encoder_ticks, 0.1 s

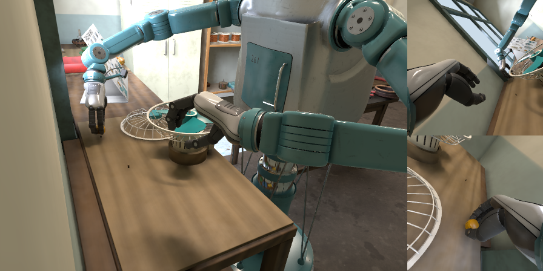R joints 82 38 -93 65 115 -48 -58, 587 -199 44, 0 0 -100, 34 94 0, 23, tips 15 27 124, 22 64 126, 4 65 125. L joints 24 63 -21 109 -48 36 111, 490 213 206, 35 -60 -72, -36 62 -70, 28, tips 15 -25 125, 21 -68 125, 4 -69 125. Torso joints 278. Base. Camera 684 630 440, -44 -77 -46, -89 46 6
2985,2481,994,2791,3361,1497,1392,23,15,27,124,22,64,126,4,65,125,2322,2769,1803,3291,1506,2454,3308,28,15,-25,125,21,-68,125,4,-69,125,278,0,0,2048

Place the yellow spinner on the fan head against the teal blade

2988,2481,996,2793,3360,1493,1395,8,16,40,121,21,55,123,4,61,123,2322,2769,1803,3291,1506,2454,3308,28,15,-25,125,21,-68,125,4,-68,125,278,0,0,2048
